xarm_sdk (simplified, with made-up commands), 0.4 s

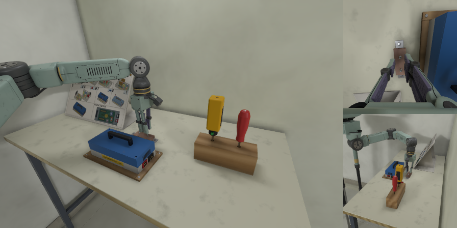R 719 23 858, 0 0 -100, -100 6 0, 22. Base. Camera 274 -333 1182, 80 42 -43, 46 -89 -3
arm.set_servo_cartesian([718.7, 23.5, 857.9, 179.8, -0.1, -93.3])
arm.set_gripper_position(157)
base.move(0.0, 0.0, 0.0)

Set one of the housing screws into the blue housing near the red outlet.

arm.set_servo_cartesian([718.7, 25.0, 849.6, 180.3, 0.0, -93.8])
base.move(-0.2, 0.1, 0.0)
